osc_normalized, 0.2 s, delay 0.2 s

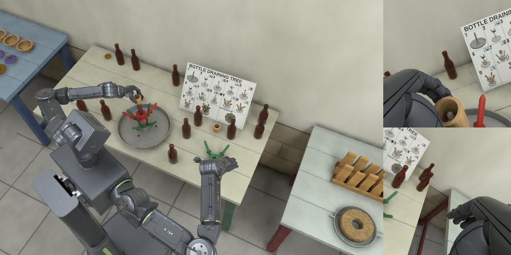R 440 -330 436, 0 0 -100, 100 0 0, 81, tips 13 -10 103, 18 89 104, 3 90 105, -11 90 102, -24 88 86. L 497 319 289, 19 -33 -93, -89 -46 -2, 31, tips 12 -17 105, 20 -60 105, 5 -62 105, -9 -36 47, -18 -35 43. Base. Camera -83 -683 1727, 38 39 -84, 70 -71 -1

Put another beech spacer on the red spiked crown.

[0.000, 0.000, 0.000, 0.000, 0.000, 0.000, -1.00, 0.000, 0.000, 0.000, 0.000, 0.000, 0.000, 0.000, 0.000, 0.000, 0.000, 0.000, 0.000, 0.000, 0.000, 0.000, 0.000, 0.000, -0.005, 0.000, 0.000, 0.000, 0.59, 0.000, 0.000, 0.000, 0.000, 0.000, 0.000, 0.000, 0.000, 0.000, 0.000, 0.000, 0.000, 0.000, 0.000, 0.000, 0.000, 0.000, 0.000]
